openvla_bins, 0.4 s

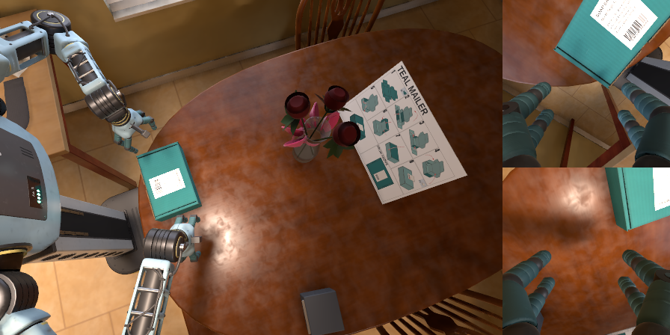R -174 202 821, 5 17 98, -5 -98 17, 80, tips 18 -48 131, 19 49 131, -19 48 131, -19 -48 131. L -361 -103 916, 2 27 96, -55 81 -22, 80, tips 19 48 131, 19 -48 131, -19 -49 131, -19 48 131. Base. Camera 1825, 1 -27 -96

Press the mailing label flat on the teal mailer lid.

154 130 114 114 110 87 184 128 128 128 128 128 128 128 128 128 128 128 128 125 112 123 129 132 150 183 128 128 128 128 128 128 128 128 128 128 128 128 128 128 128
